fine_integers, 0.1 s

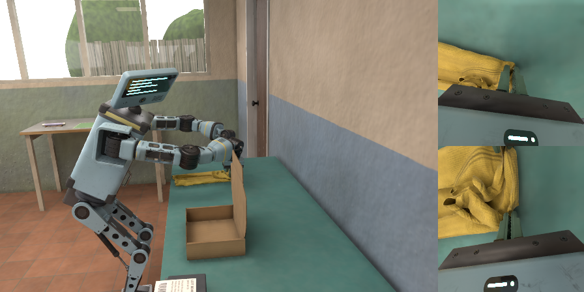R 626 -27 17, -9 22 -97, 99 10 -7, 4. L 626 96 16, -4 -24 -97, 99 9 -6, 8. Base. Camera 400 -1762 693, 9 96 -27, 99 -10 -3
62578,-2705,1720,-19613,-21596,-1559,350,62633,9601,1624,20032,22195,-3063,791,0,0,0

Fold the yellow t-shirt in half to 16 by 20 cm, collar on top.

62475,-2744,1317,-19618,-21585,-1503,364,62496,9652,1214,20065,22247,-3077,831,-3,-15,0
